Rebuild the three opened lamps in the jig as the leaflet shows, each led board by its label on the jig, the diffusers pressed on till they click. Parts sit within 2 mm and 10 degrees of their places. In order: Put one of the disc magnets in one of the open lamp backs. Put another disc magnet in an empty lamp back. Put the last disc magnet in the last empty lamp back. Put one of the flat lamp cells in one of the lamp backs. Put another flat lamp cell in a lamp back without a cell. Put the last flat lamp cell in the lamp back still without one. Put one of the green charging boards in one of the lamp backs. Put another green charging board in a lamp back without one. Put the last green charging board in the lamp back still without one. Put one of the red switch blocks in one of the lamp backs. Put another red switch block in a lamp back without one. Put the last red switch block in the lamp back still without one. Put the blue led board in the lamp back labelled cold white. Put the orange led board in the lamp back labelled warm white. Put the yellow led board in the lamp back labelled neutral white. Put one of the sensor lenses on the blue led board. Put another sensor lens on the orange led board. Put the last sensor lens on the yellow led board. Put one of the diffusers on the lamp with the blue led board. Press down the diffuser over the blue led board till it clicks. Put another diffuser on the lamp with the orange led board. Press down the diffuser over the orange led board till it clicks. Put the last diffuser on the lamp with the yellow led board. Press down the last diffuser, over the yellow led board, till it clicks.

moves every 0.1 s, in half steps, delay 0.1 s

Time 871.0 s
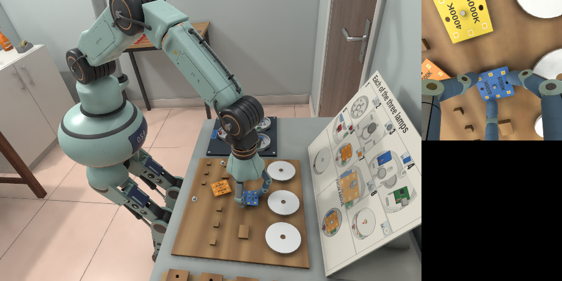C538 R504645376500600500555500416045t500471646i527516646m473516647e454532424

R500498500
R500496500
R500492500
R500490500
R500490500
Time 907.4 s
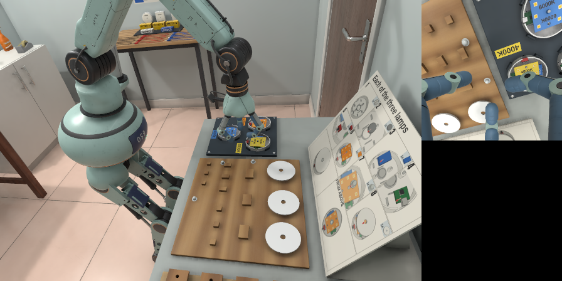C538 R503629417500600500587500549041t500465638i522513633m478513633e447508448

R417512415t500507498i495497500m505497500
R415512414t500505500i498499500
R416512417t500505500
R416514417t500507500
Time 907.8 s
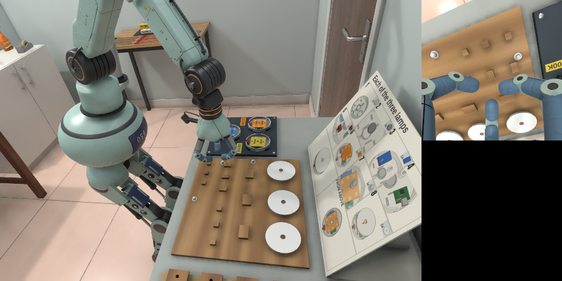C538 R484631398500600500587500549025t500475633i516509633m484509633e440507439

R424524424500502500500
R445542443t500505500
R467554464499500502500t500502498i496497497m504498497
R486554486t500501500i499500500m500500499
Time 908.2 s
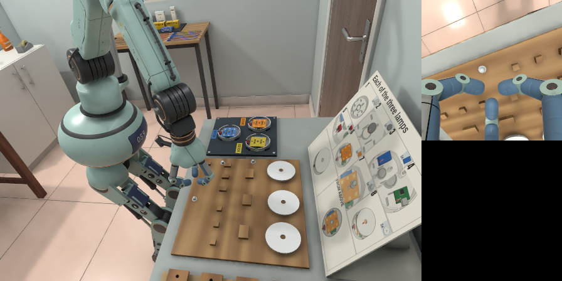C538 R468637382501600500588499548020t500482633i515509633m485509633e436509429

R496540499
R499518502m498501501
hold
Ri501500500
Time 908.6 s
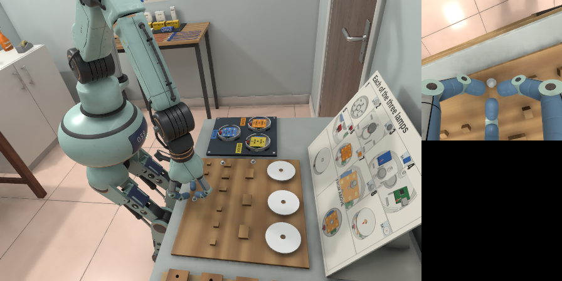C538 R466646380500600500588500548018t500483633i514508633m485508632e438514424

hold
R500502500
R501506498
R501510498
R500512500
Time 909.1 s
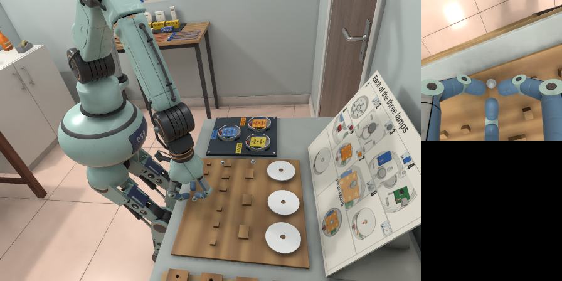C538 R466646380500600500588500548018t500482633i515508633m485509632e438515424

R500512500
R500510500
R500510500
R500508500
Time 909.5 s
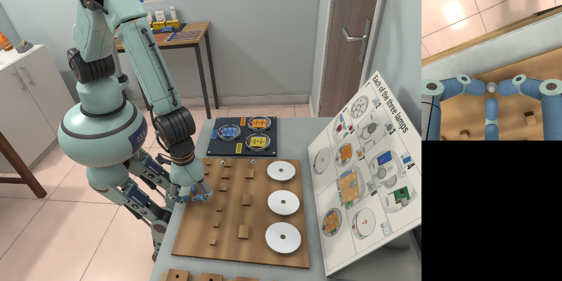C538 R466649380500600500588500548018t500482633i515508633m485509632e439516423

R500506500
R500506500
R500506500
R500506500
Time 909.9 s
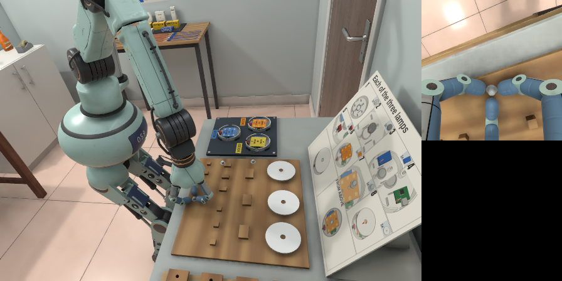C538 R466650380500600500588500548018t500482633i515508633m485509632e440517422

R500506500
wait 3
R500500500t500501500
hold
hold
Rt500505500i496498500m504498500
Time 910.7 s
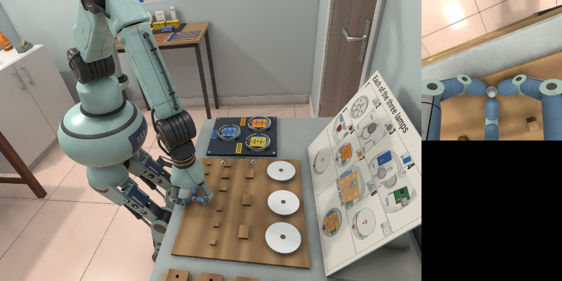C538 R466651380500600500588500548018t500483632i515508632m485509632e440518422

hold
R500502500t500504500i496498500m504498500
Rt500504500i496498500m504498500
Rt500504500i496498500m504498500
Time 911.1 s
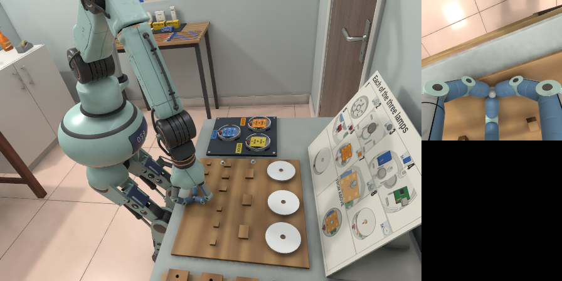C538 R466651380500600500588500548010t500488632i511507632m489507632e440518422

Rt500500499i499499499m501499499
Rt500502497i496497496m504497496
Rt500503496i494496495m505497495
Ri494497496
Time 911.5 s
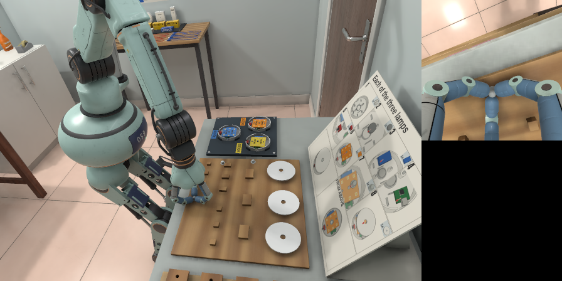C538 R467651380500600500588500548009t500488632i511506633m489506632e440518422

Rt500504498m505497497
hold
hold
R500498500
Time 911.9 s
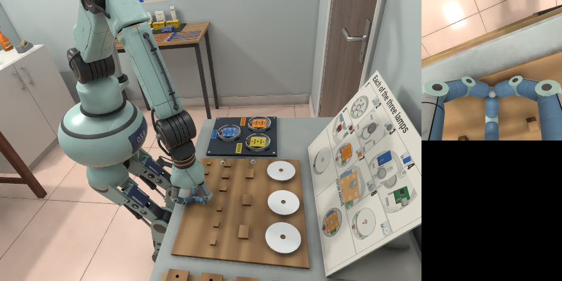C538 R466651380500600500588500548009t500488632i511506632m489506632e440518422

R500494500
R500486500
R500478500
R500462500
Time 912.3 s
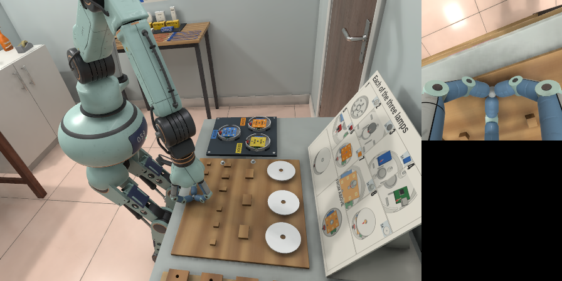C538 R466649380500600500588500548009t500488633i511506633m489506632e439517423

R502444505500496500500
R511436528500484500500
R524440556500472500500
R535460582500466500500
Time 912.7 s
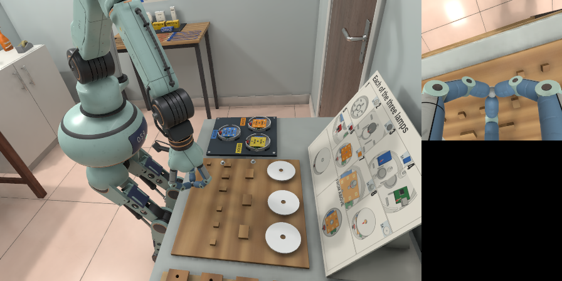C538 R468637384500600500583500555009t500488633i511506633m489506632e436510429

R542484597500464500500
R545496605502464501500
R547500608502464501500
R546500610503462499500
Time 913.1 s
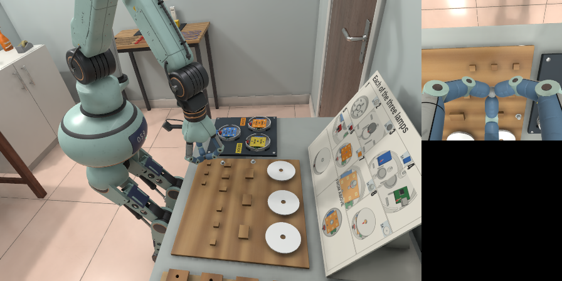C538 R477633406500600499565501576009t500488633i511506633m489506632e437503441

R545500607503464499500
R545500607500464500500
R547500608500464500500
R547500608503464499500
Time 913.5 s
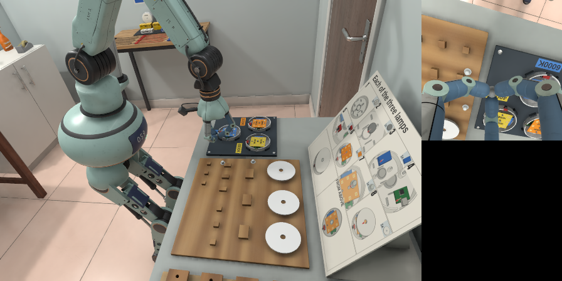C538 R487633430500600499542501591009t500488633i511506633m489506632e441502452

R544504603503466499500
R534524579503476499500
R522542554503488499500
R511548528
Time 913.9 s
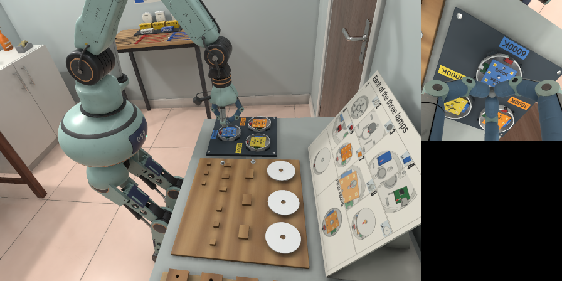C538 R496637450500600500521500598009t500488633i511506633m489506632e446503461

R505544508
R500526500
R498508499500500500500
hold
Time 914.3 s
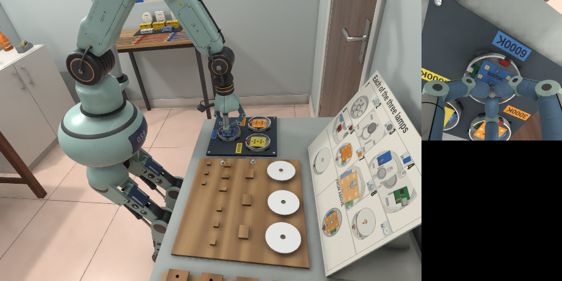C538 R497644452500600500520500598009t500488633i511506633m489506632e452508461

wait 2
R498502499
R496502499
R496506499
R498508499
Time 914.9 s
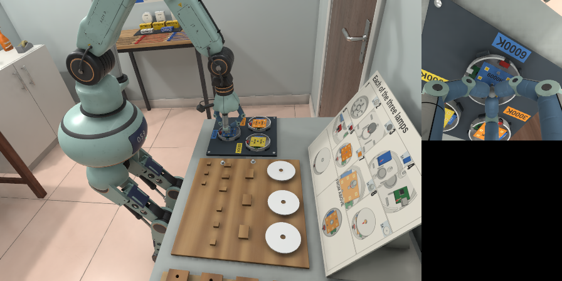C538 R496644452500600500520500598009t500488633i511506633m489506632e452508461

R500510500
R500508500
R500506500
R500506500
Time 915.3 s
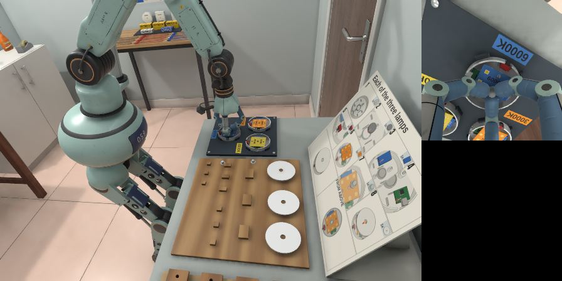C538 R496646452500600500520500598009t500488633i511506633m489506632e453509461

hold
hold
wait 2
R500502500
R497504501
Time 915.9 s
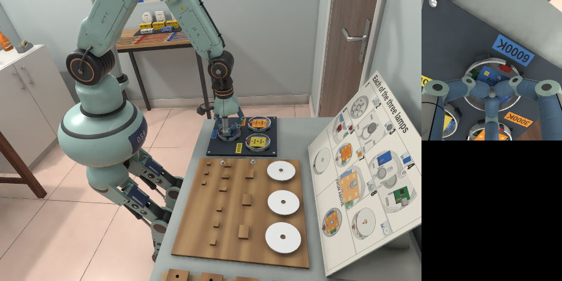C538 R496647452500600500520500598009t500488633i511506633m489506632e453510461

R498506499
R500506500
hold
R500504500
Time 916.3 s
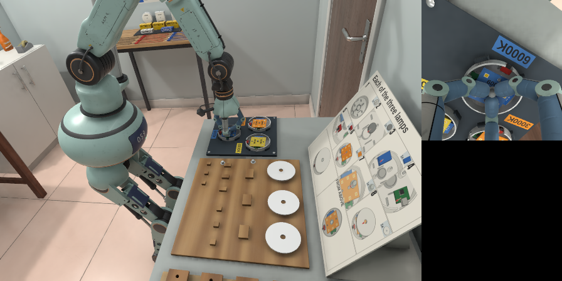C538 R496648452500600500520500598009t500488633i511506633m489506632e454510461

hold
R500500500
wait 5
Rt500503498i495498497
Rt500501499i498499499m502499499
Rt500499500i501500500m499500500
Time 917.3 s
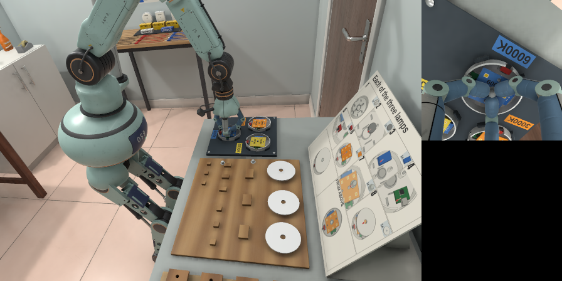C538 R496648452500600500520500598009t500488633i511506633m489506632e454510461

Rt500497500i502501500m498501500
Rt500495500i504503500m496503500
Rt500495500i505503500m495503500
hold
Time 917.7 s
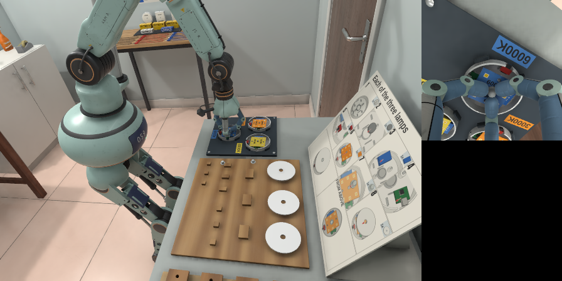C538 R496648452500600500520500598013t500485632i513507632m487507632e454510461

Ri502501500m498501500
hold
R500496500
R500492500t500497500i502501500m498501500
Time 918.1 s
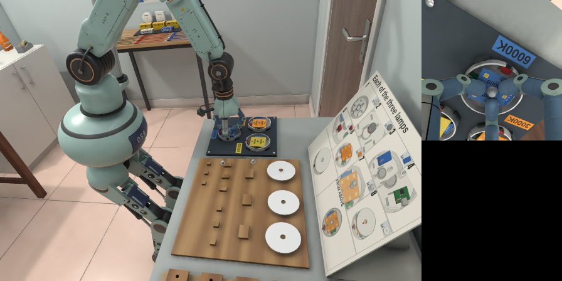C538 R496648452500600500520500598021t500482632i516509632m484509632e454510461

R500482500t500496500i503502500m497502500
R500472500
R500462500
R500456500
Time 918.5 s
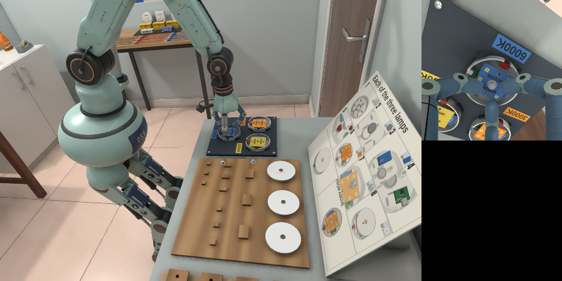C538 R496643452500600500520500598027t500479632i519511632m481511632e451508461

R500466500
R500486500
hold
hold
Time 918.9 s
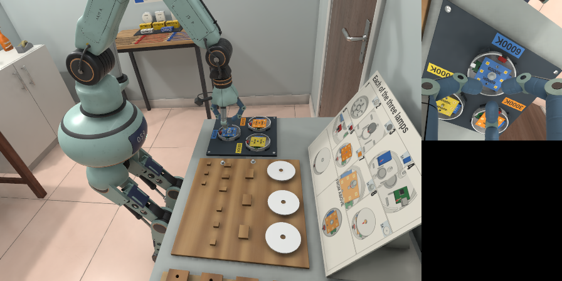C538 R496638452500600500520500598028t500478632i519511632m481511632e447504462

R503478493500506500500t500505500i496498500m504498500
R508458479500516500500
R522466448500532500500t500501500i498499500m502499500
R536486417500548500500t500504497i494496496m506496496
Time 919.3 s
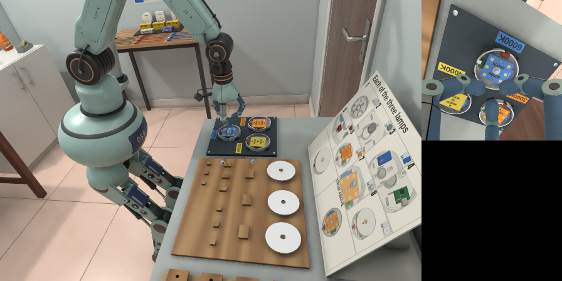C538 R497632448501600500529500596021t500483632i516510632m484510632e445502462

R546502398500558500500t500499500i500499500m500499500
R547508394500560500500t500504497i494496496m506496496
R545512393500560500500t500508496i489494493m511494493
R542516401497558501500t500498501i501501501m499501501
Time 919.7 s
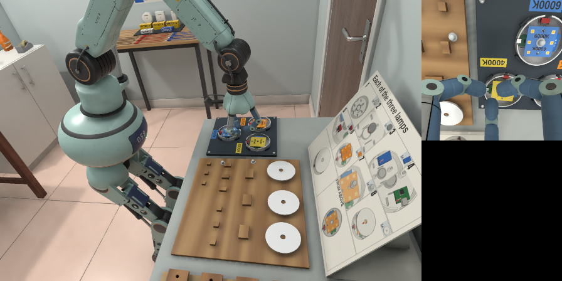C538 R507632426500600501567499575013t500485630i512507630m488507630e449508453

R531534424497548501500t500497503i505503504m495503504
R520554452498536499500t500495504
R510556478499520497500
R502544494499506497500
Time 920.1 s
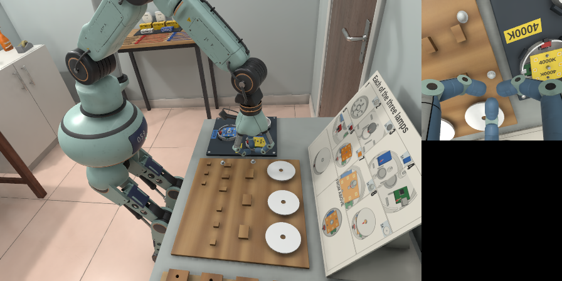C538 R513641412499600501587500549017t500483632i514508632m486508632e456520443

R499526502
hold
hold
hold
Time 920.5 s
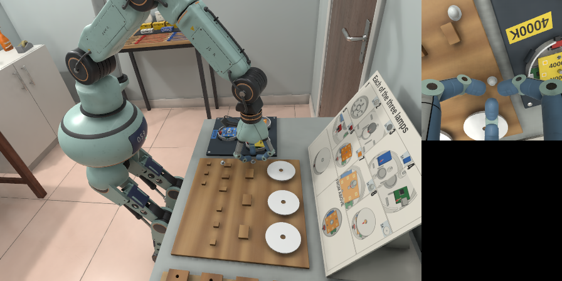C538 R513646412500600500588500548018t500483633i515508632m485508632e458523442

hold
R497502503
R496504505
R497508503
R500510500
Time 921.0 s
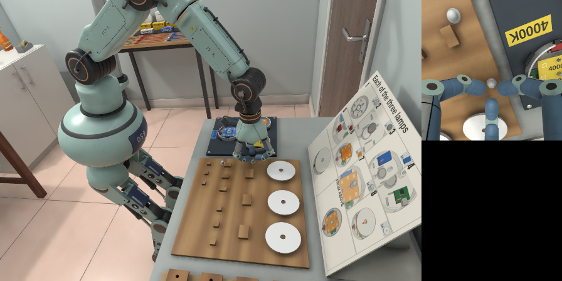C538 R512646412500600500588500548018t500483633i515508632m485508632e458523442

R500512500
R500512500
R500510500
R500508500
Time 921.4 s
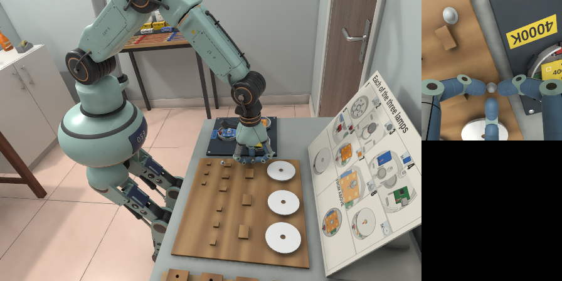C538 R512649412500600500588500548018t500483633i515508632m485508632e459524442

R500508500
R500508500
R500506500
R500504500
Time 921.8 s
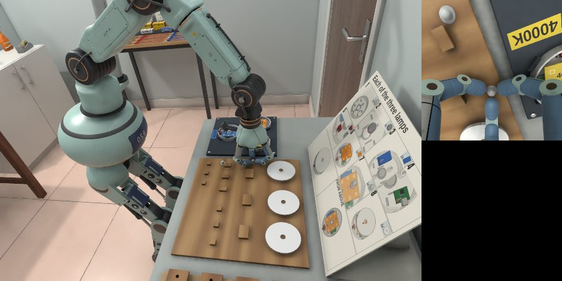C538 R512651412500600500588500548018t500483633i515508632m485508632e460525441

R500504500
R500504500
R500504500
hold
hold
R500502500m500500501
R500500500
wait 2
Rt500505500i496498500m504498500
hold
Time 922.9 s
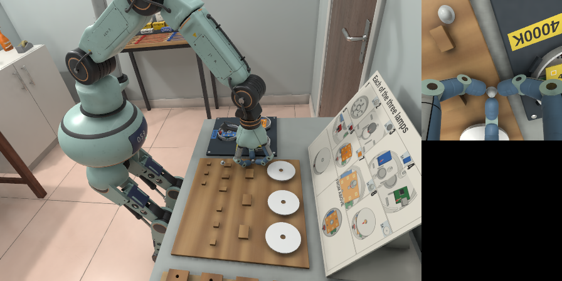C538 R512651412500600500588500548018t500483633i515508632m485508633e460526441

R500502500t500505500i496498500m505497500
Rt500505500i496498500m504497500
Ri496498500m504497500
Rt500501499i498499499m502499499
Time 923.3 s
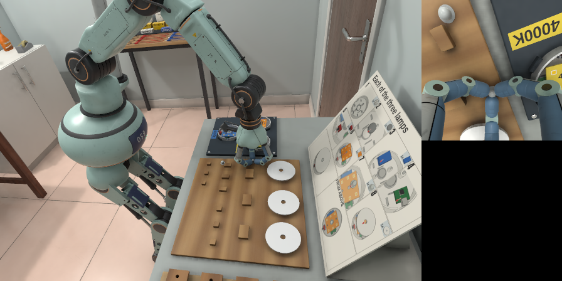C538 R512651412500600500588500548009t500488633i511506633m489506633e460526441

Rt500502497i496497496m505497496
Rt500504496i494496495m506496495
Rt500504497
Ri494497496m506497496
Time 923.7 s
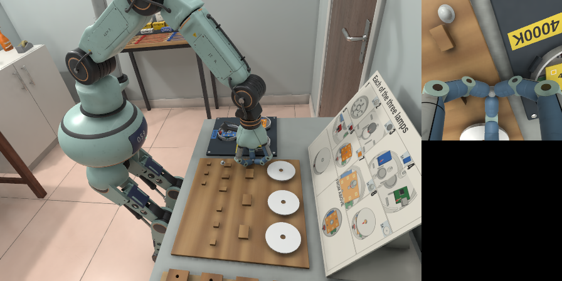C538 R512651412500600500588500548009t500488633i511506633m489506633e460526441

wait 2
R500498500
R500492500
R500486500
R500478500
R500462500500496500500
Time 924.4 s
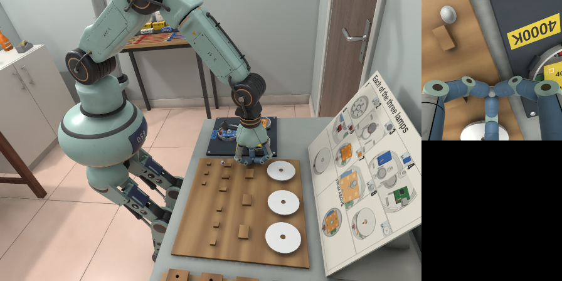C538 R512649412500600500588500548009t500488633i511506633m489506633e460525441

R502448505499490502500
R508438524499476502500
R513440550500462500500
R519460578500454500500
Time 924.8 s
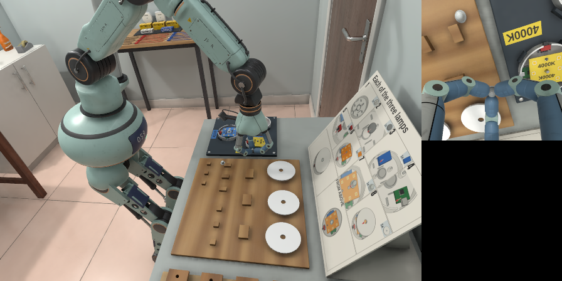C538 R513639414500600500583500556009t500488633i511506633m489506633e456519445

R525484602501452503500
R530498612501452503500
R529502609500452500500
R527502609500452500500
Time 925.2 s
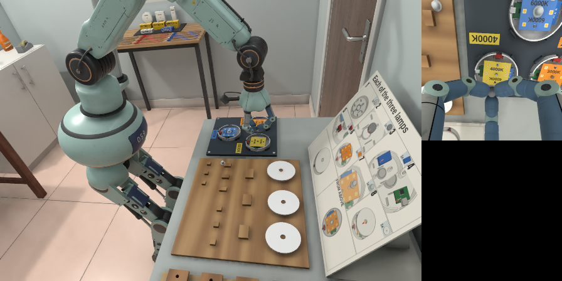C538 R518633435499600499558501582009t500488633i511506633m489506633e456515455

R524504605502454501500
R521524581502464501500
R514544553503474499500
R506548524503486499500
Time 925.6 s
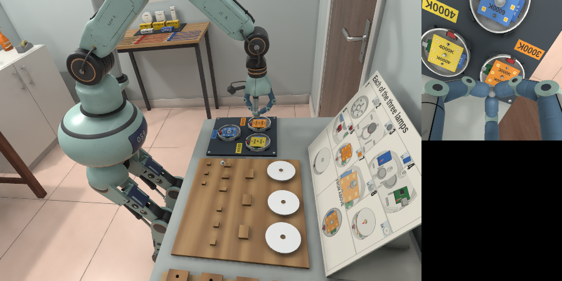C538 R523636457499600499528501596009t500488633i511506633m489506633e460516465

R502542507
R500524500
hold
hold
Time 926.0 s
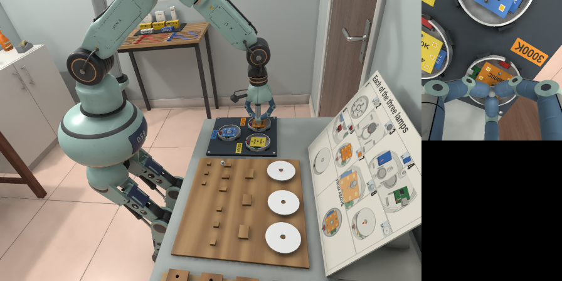C538 R524644460499600500522500598009t500488633i511506633m489506633e464521466

hold
R497504501
R497508501
R499508502
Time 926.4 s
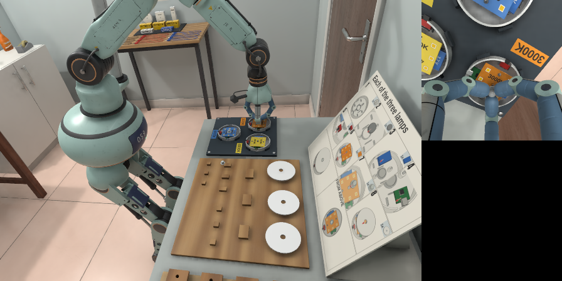C538 R524645460500600500522500598009t500488633i511506633m489506633e464521466

R499508502
R500508500
R500506500
hold
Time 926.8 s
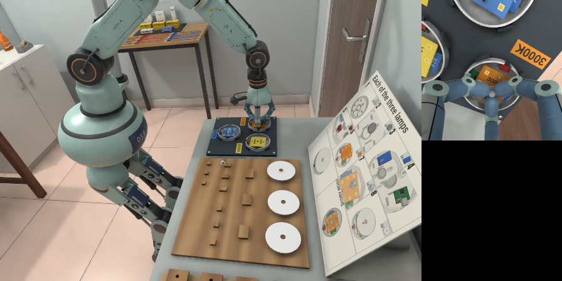C538 R524646460500600500522500598009t500488633i511506633m489506633e464522466

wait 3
R500502500
R500504500
R500504500
R500504500
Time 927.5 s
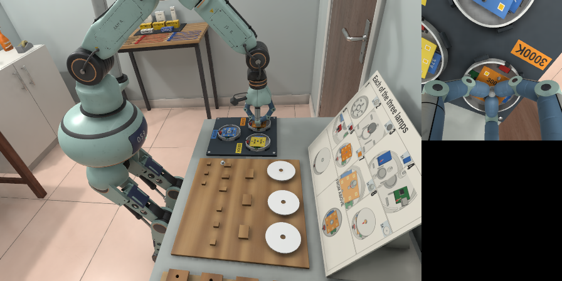C538 R524647460500600500522500598009t500488633i511506633m489506633e465522466

R500504500
R500504500
R500504500
hold
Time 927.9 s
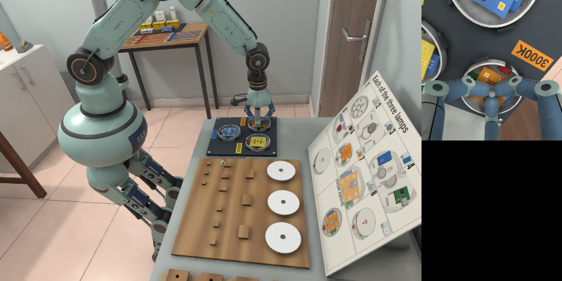C538 R524648460500600500522500598009t500488633i511506633m489506633e465523466

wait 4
Rt500502499i497498498m503499498
Rt500499500i499500500m501500500
Rt500498500i502501500m498501500
Rt500495500i504502500m496502500
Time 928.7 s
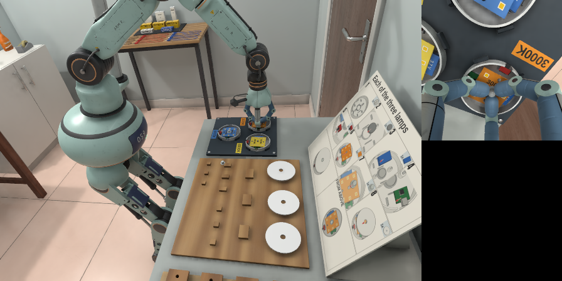C538 R524648460500600500522500598009t500488633i511506633m489506633e465523466

Rt500494500i506504500m494503500
Rt500494500i506503500m494504500
Ri504503500
Ri501501500m497502500
